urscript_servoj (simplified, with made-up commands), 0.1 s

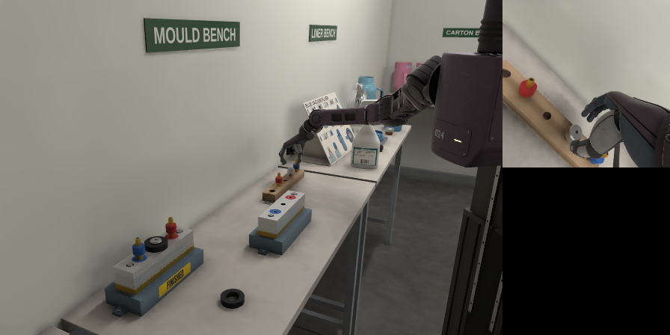R joints 144 121 -139 67 73 -44 -10, 265 -670 85, 0 0 -100, 83 -56 0, 40, tips 13 13 104, 20 66 105, 5 66 105, -8 33 56, -18 33 50. Torso joints 756. Base. Camera 703 755 559, -19 -93 -32, -98 19 0
servoj([2.5130, 2.1117, -2.4317, 1.1620, 1.2733, -0.7728, -0.1700])
rq_move(128)
set_thumb([0.013, 0.013, 0.104])
set_index([0.020, 0.066, 0.105])
set_middle([0.005, 0.066, 0.105])
set_ring([-0.008, 0.033, 0.056])
set_little([-0.018, 0.033, 0.050])
set_torso([0.756])
set_base([0.000, 0.000, 0.0000])

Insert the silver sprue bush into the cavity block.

servoj([2.6391, 2.1871, -2.3891, 1.1495, 1.1600, -0.8571, -0.2290])
set_thumb([0.013, 0.013, 0.105])
set_index([0.020, 0.065, 0.105])
set_little([-0.018, 0.033, 0.049])
set_torso([0.757])
set_base([0.000, 0.000, -0.0001])
